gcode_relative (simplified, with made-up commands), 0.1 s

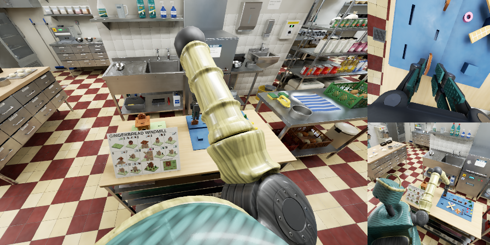R 697 -668 960, 0 0 -100, -85 53 0, 26. Base. Head -40 43. Camera 114 -54 1683, 56 -47 -69, -64 -77 0

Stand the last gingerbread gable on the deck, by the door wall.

G91 G1 X0.7 Y0.5 Z-7.8
